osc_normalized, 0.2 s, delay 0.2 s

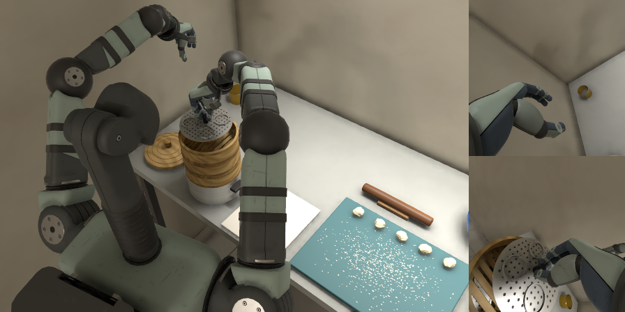R 502 146 252, 0 0 -100, 7 100 0, 7, tips 13 27 105, 18 48 106, 3 46 105, -11 40 102. L 663 282 321, 13 2 -99, -98 -18 -13, 44, tips 13 -11 105, 20 -67 105, 5 -68 105, -8 -34 55. Base. Camera -239 -384 1022, 60 36 -72, 45 -89 -7

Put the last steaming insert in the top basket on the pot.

[-0.003, 0.000, 0.000, 0.000, 0.000, 0.000, 1.00, 0.004, 0.006, -0.004, -0.001, -0.005, -0.006, 0.000, 0.000, 0.000, 0.000, 0.000, 0.000, 0.000, -0.002, 0.001, 0.000, 0.000, 0.000, -0.10, 0.000, 0.000, 0.000, 0.000, 0.000, 0.000, 0.000, 0.000, 0.000, 0.000, 0.000, 0.000, 0.000, 0.000, 0.000]
